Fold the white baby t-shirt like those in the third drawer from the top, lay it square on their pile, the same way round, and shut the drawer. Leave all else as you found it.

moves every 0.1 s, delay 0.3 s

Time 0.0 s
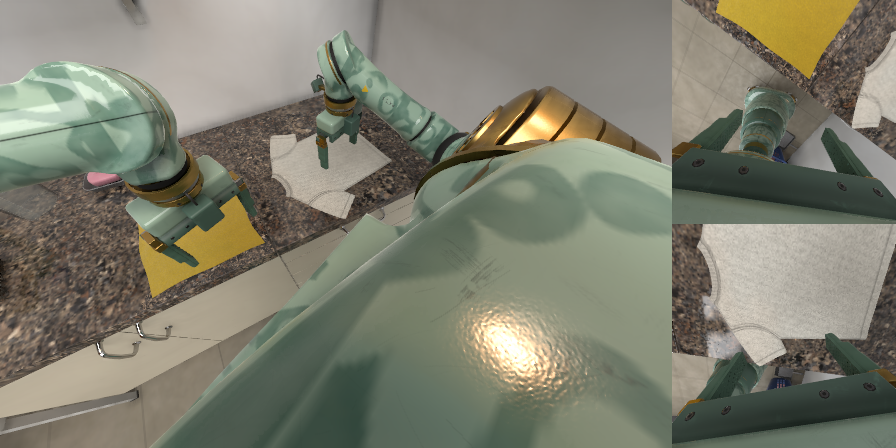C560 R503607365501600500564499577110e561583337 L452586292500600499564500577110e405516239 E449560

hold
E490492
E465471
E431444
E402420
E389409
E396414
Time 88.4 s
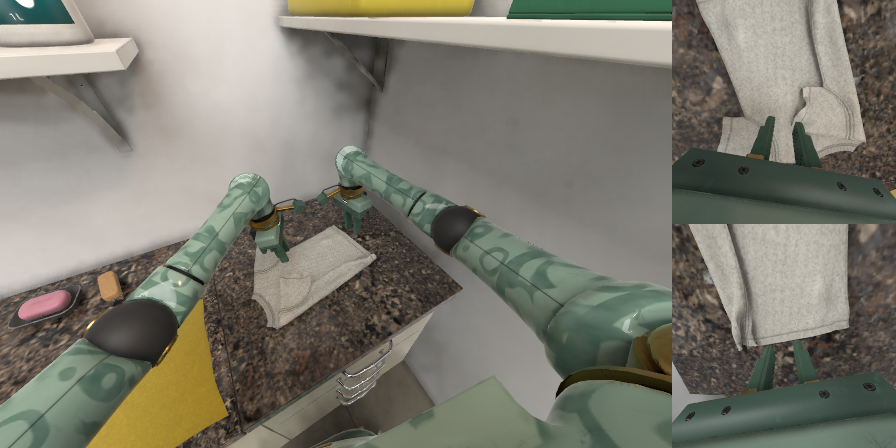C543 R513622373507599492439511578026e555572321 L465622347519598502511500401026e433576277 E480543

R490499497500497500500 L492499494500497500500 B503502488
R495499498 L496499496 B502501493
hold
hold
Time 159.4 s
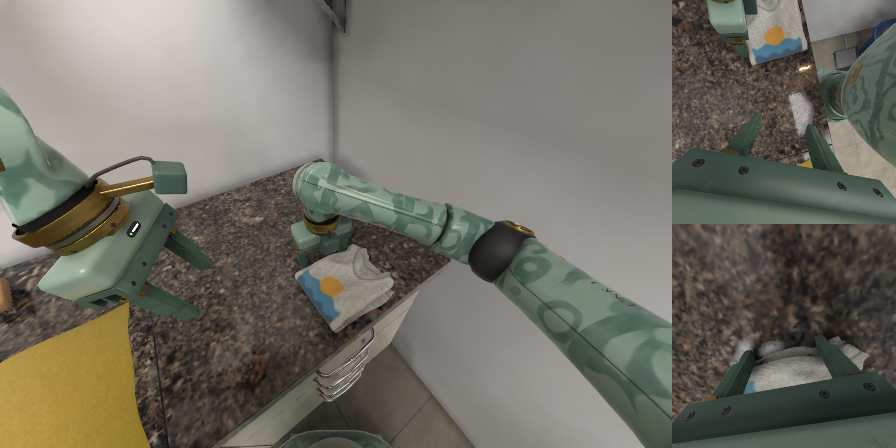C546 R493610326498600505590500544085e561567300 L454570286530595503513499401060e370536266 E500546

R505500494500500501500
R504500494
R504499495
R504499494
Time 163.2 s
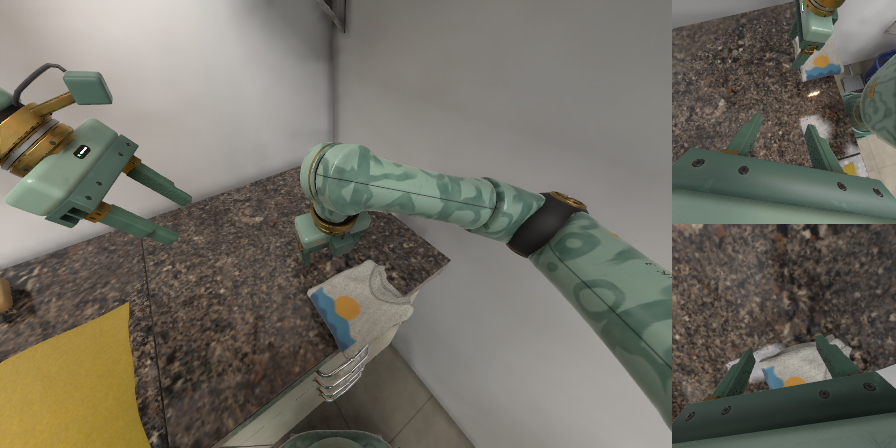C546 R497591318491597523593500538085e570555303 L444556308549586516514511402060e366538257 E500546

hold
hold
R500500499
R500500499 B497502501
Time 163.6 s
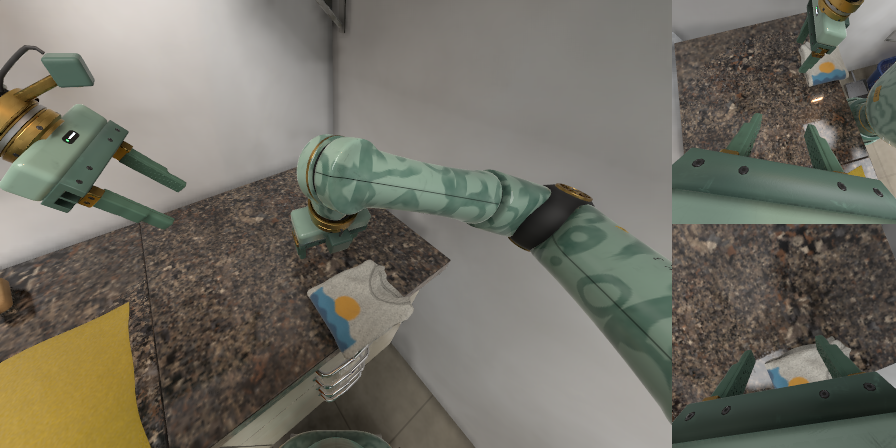C546 R495587318489595528593500536085e570553303 L442554311552583519514513402060e365538256 E500546

B493505501
B487508502
B482511503
B477515505
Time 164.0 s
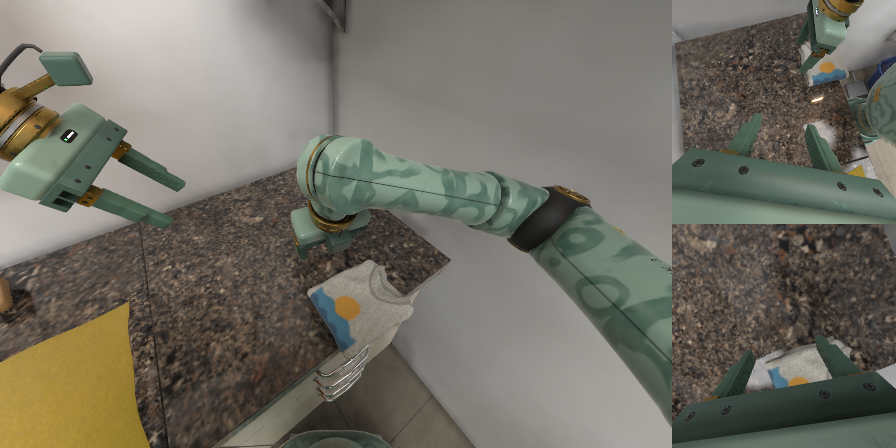C546 R495588318489596528593500536085e570554303 L442554311552583519515513402060e365538255 E500546

B473518505
B468521506
B464523507
B461526507
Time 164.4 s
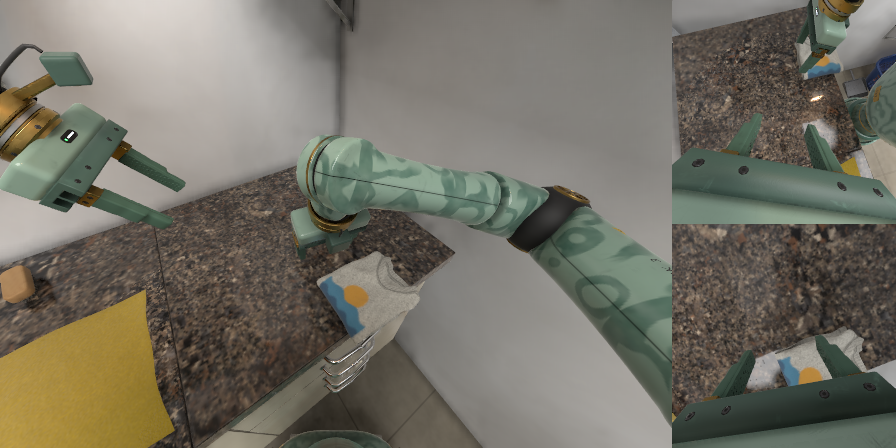C546 R495588318489596528593500536085e570554303 L442554311552583519515513402060e365538256 E500546

B459527507
B457528508
B454530509
B453531509
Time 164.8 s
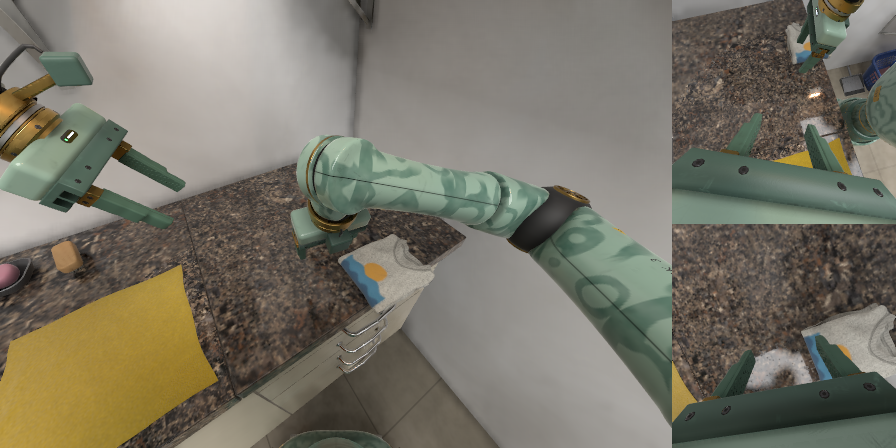C546 R495588318489596528593500536085e570554303 L442554311552583519515513402060e365538256 E500546

B453531509
B454530509
B454529509
B454529508
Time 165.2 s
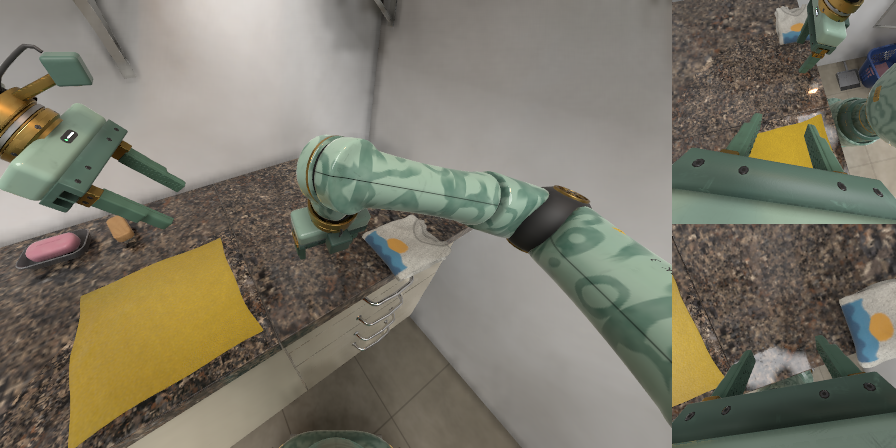C546 R495588318489596528593500536085e570554303 L442554311552583519515513402060e365538256 E500546

B457528508
B460527508
B463525507
B467522506
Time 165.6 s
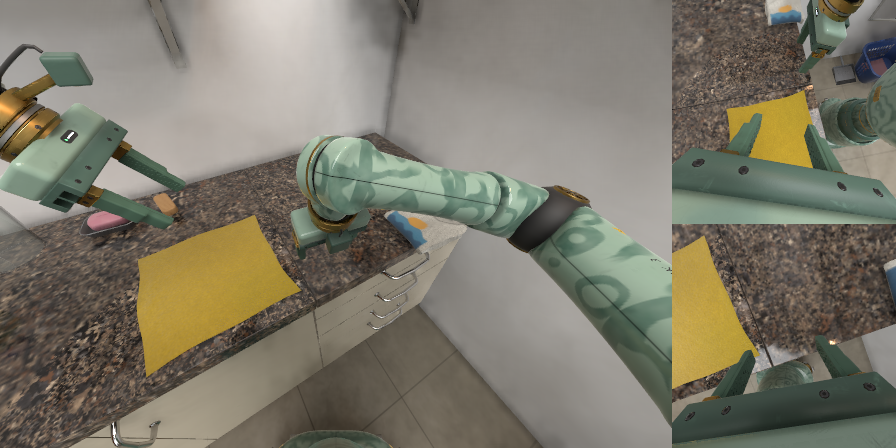C546 R495588318490596528593500536085e570554303 L442554311552583519515513402060e365538256 E500546

B470519505
B475516505
B480513504
B485509503
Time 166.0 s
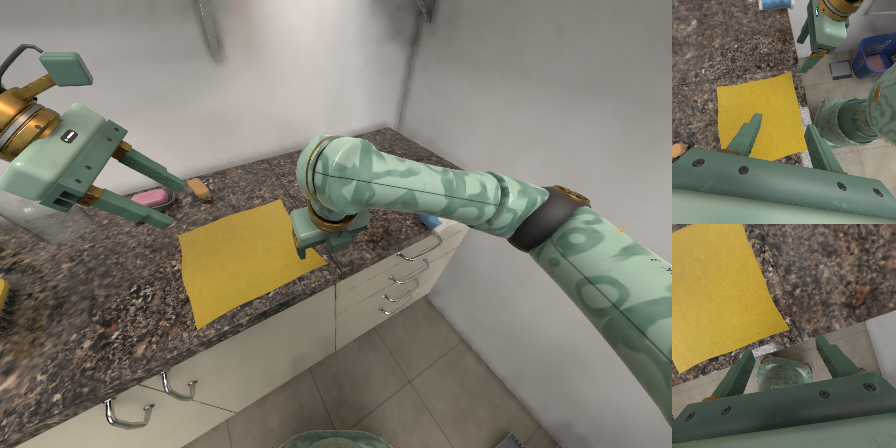C546 R496588318490596528593500536085e570554303 L442554311552583519515514402060e366538256 E500546

B490506502
hold
hold
L501500501
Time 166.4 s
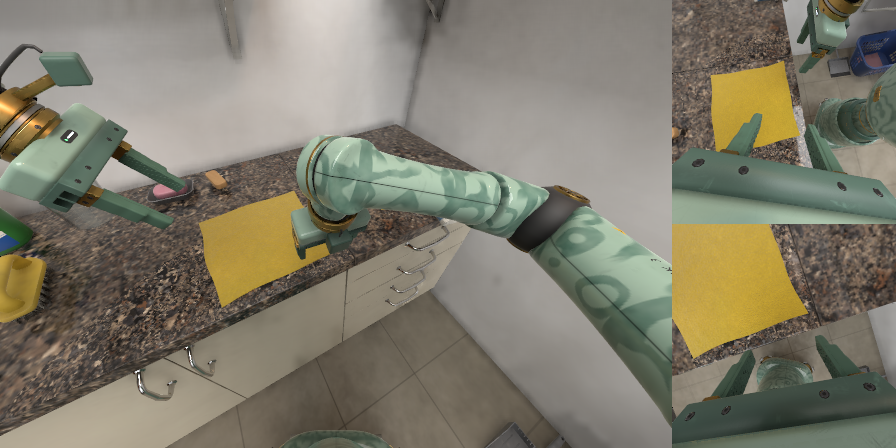C546 R496588318490596528593500536085e570554303 L442554311552583519515514402060e366538256 E500546

hold
hold
hold
hold
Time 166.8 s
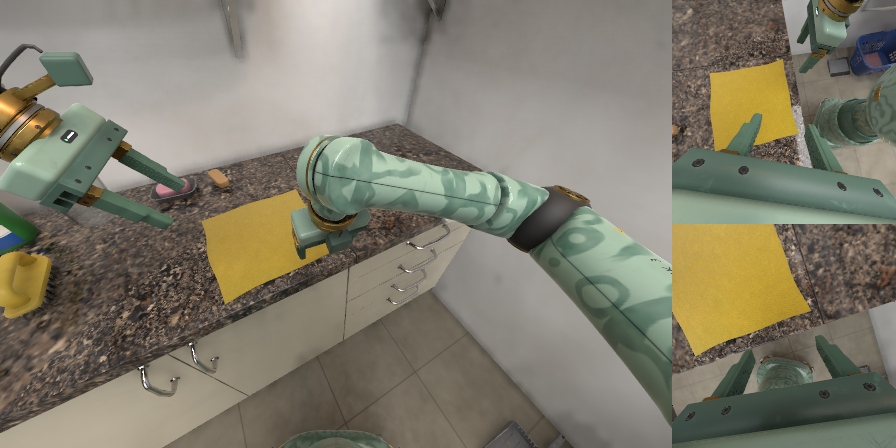C546 R495588318490596528593500536085e570554303 L442554311552583519515513402060e365538255 E500546

R512504499502496498493
R523509498505492495500
R530512497506491494493
R531513498507490494500e526515490
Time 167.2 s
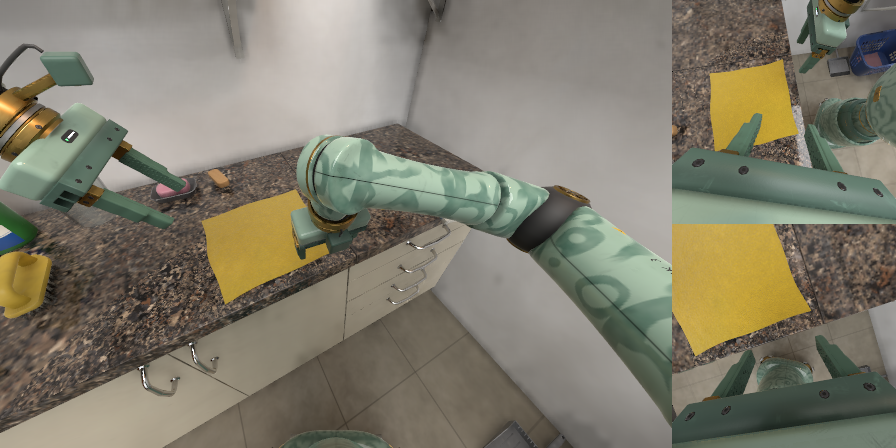C546 R495588318490596528593500536085e570554303 L442554311552583519515513402060e365538256 E500546

R532514498507489493493e528518488
R532515499507489493500e528518486
R533516500507489493493e529519482
R533518500507489493500
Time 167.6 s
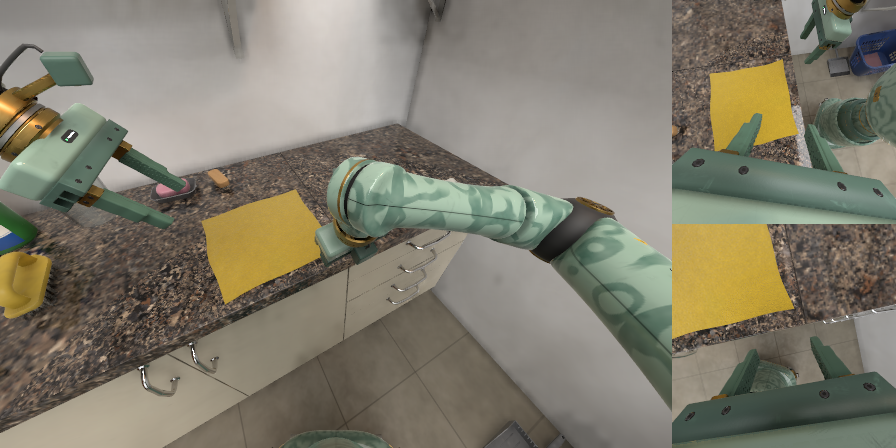C546 R507592317493594534588490547071e580558300 L442554311552583519515513402060e365538256 E500546

R534520501507489492493
R534523503508488492500
R534525506508488492493
R533527507508488493500
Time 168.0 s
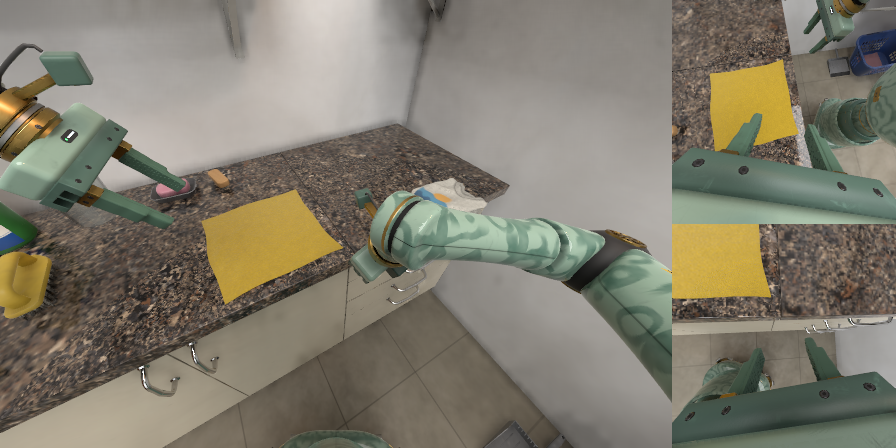C546 R520599317495590543577476560057e592567293 L442554311552583519515514402060e365538256 E500546

R532529509508488492493
R532531510508487492500
R532532512508487492496
R531532513509487492500
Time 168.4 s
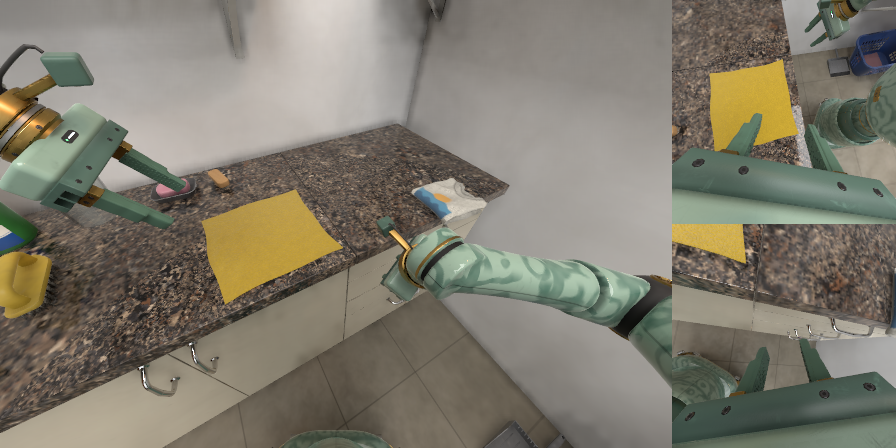C546 R535610319496586552562461569043e606575279 L442554311552583519515513402060e365538256 E500546

R529533514509487492500
R528533515508487492500
R527533516507488493500
R527533517507488494500
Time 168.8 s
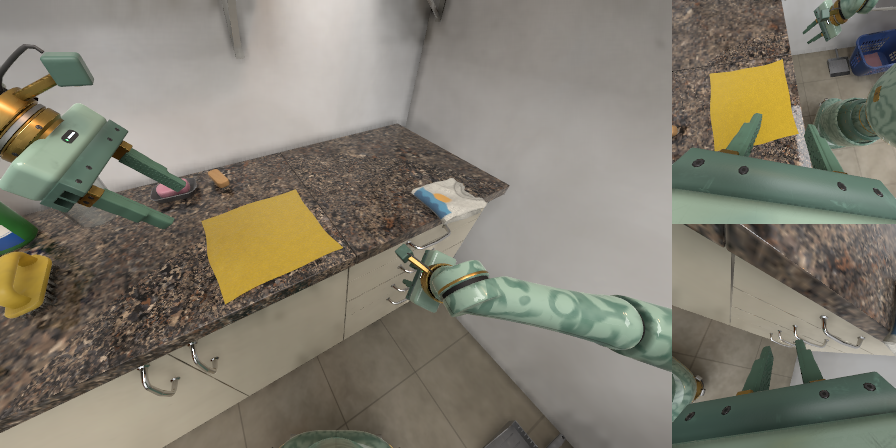C546 R548624324495579560543447573032e617575265 L442554311552583519515513402060e365538256 E500546

R526532518507489494500
R525530519507490494500
R523530518506491494500
R522529518506491494500
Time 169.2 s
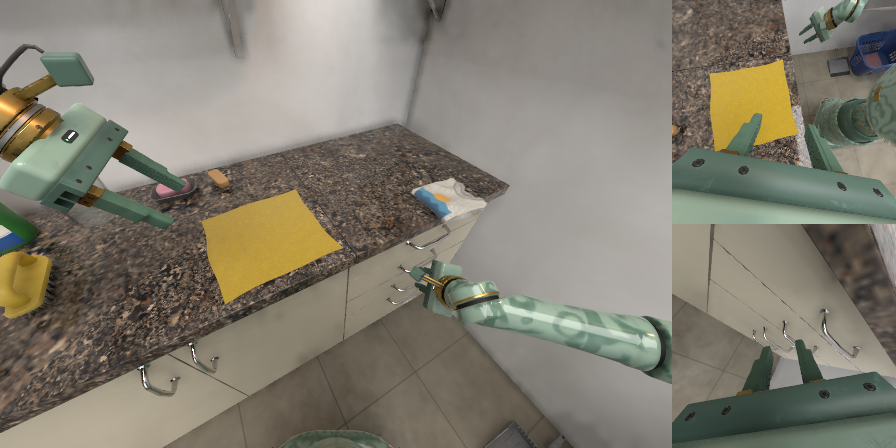C546 R560638330492573567523436573032e622574259 L442554311552583519515513402060e365538256 E500546

R521527518506491495500
R520526518506491495500
R519525518505492496500
R518524517505493496500
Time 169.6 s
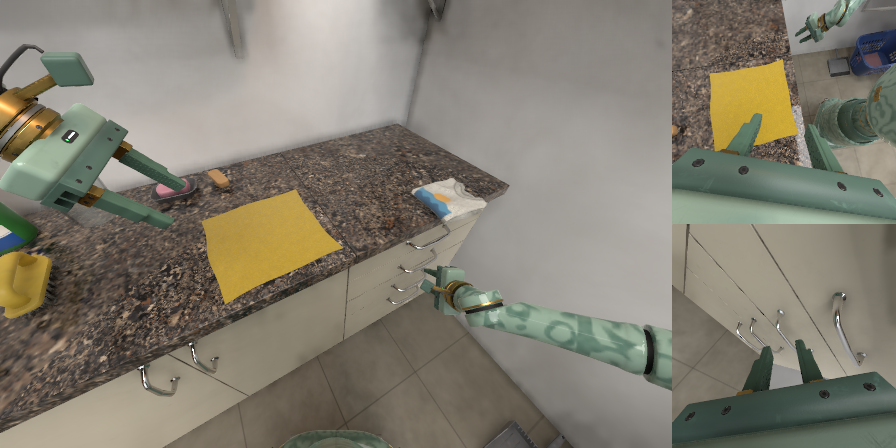C546 R570651338488568573506428569032e622576257 L442554311552583519515514402060e365538256 E500546

R517522516505493496500
R516520513504493496500
R510513508503496497500
hold
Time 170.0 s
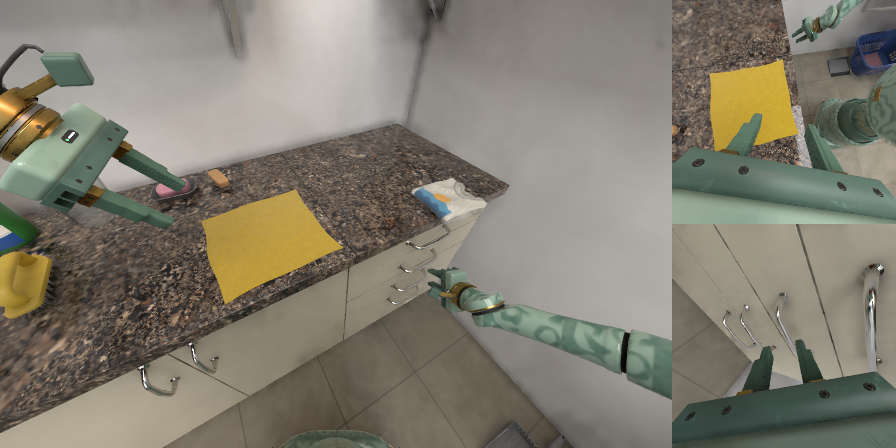C546 R579662345483563576492422563032e618581257 L442554311552583519515514402060e365538256 E500546

hold
hold
hold
hold
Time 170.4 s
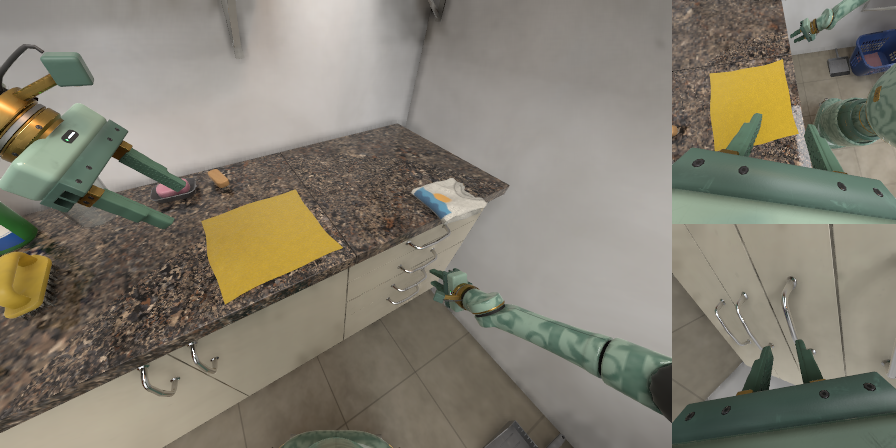C546 R583668349480560577485420558032e614587256 L442554311552583519515513402060e365538256 E500546

R500499501
hold
hold
hold
R500502499 L500502500
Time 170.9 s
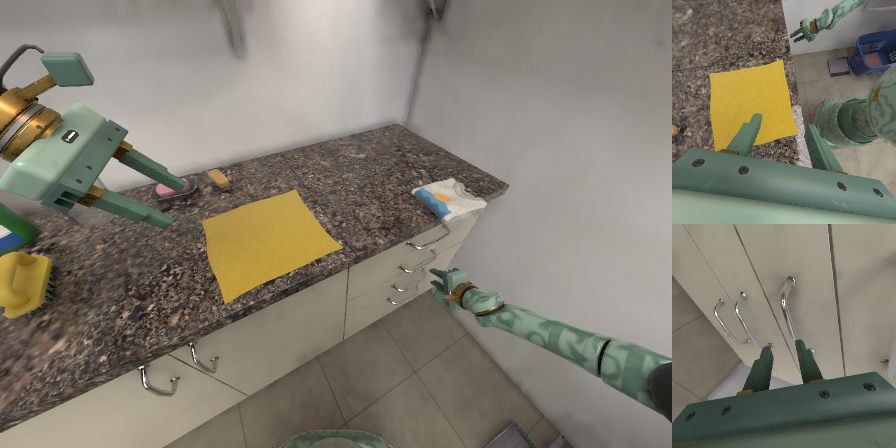C546 R583667349480560577485420558032e614587256 L442554311552583519515513402060e365538256 E500546

R500508499499500500500e501508501 L500508500e500511503
R500517499e502517500 L500516501e500521506
R501524499e501526498 L500523501499500500500e499527506
R501528500e498530496 L500527501e498526503
R500525499e500528498 L500524500e498525503
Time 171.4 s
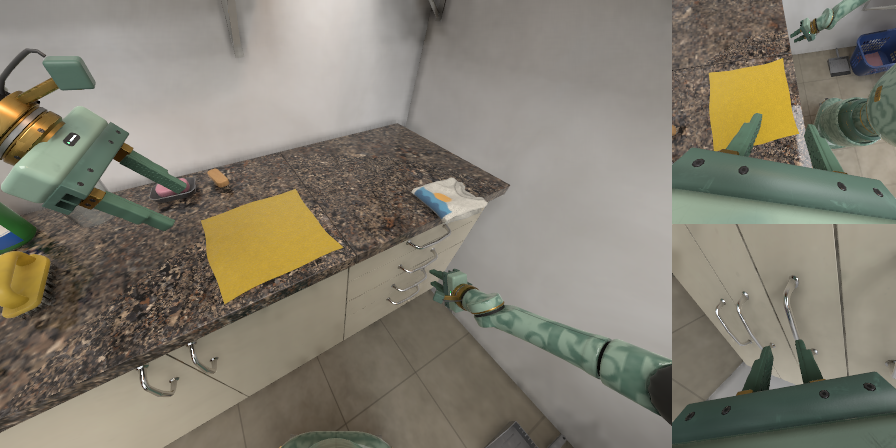C546 R583668349480561577485421559032e613587256 L442554311552583519515514402060e365538256 E500546

R500522499e502525499 L500522500e498524504
R501520500e503522499 L500520500e498523504
R501520500e502523499 L500521499e498522503
R500519500e503522499 L500519499e498521503
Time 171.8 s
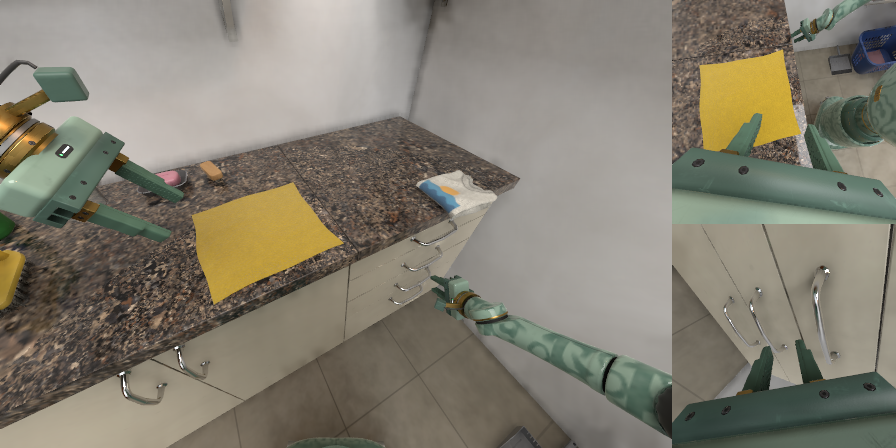C546 R583670344480561577485421559032e613589250 L442556307552583519515513402060e365540253 E500546

R500520500e503524498 L500520498e498522503
R500518501e504523498 L500519498e498523504
R501513500e507519498 L500514498e499522506
R501505500e505511497 L500506498501500500500e500514505
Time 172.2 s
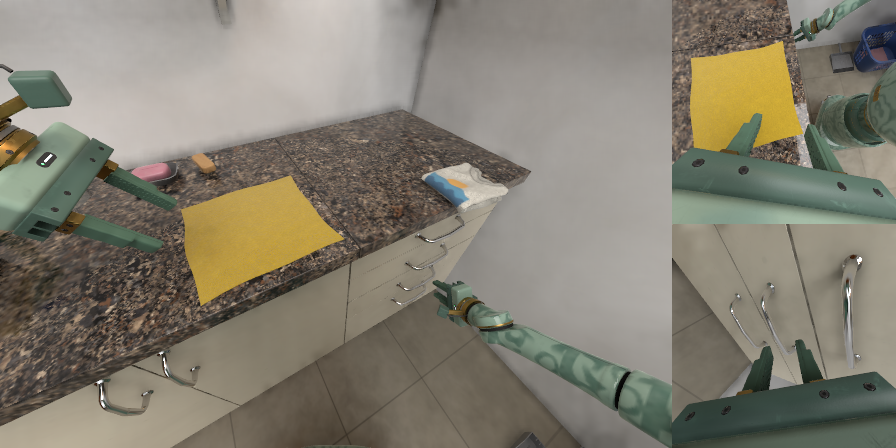C546 R583669339480561577485421559032e615589245 L442555302552583519515513402060e364540249 E500546

R500499501501501500500e501505498 Le500505502
R500497501
L500500499
hold
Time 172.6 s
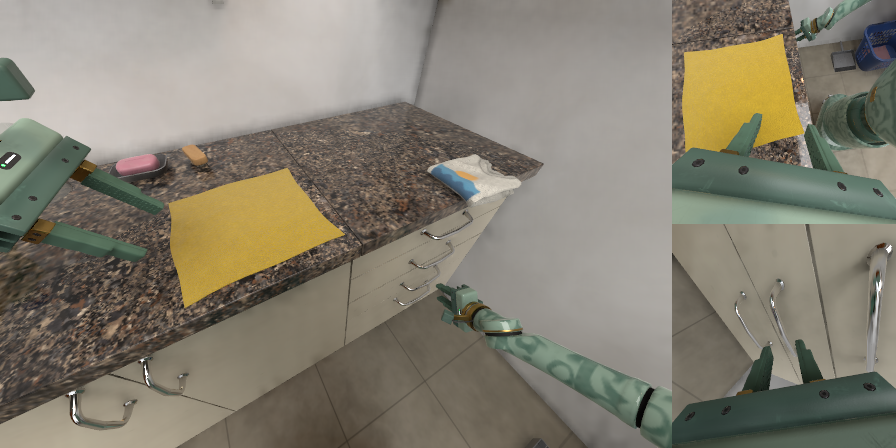C546 R583666335480561577485421559032e617589240 L442552297552583519515514402060e363541246 E500546

hold
R498505504501499497500
R495512512502497494500
R494516517503496491500
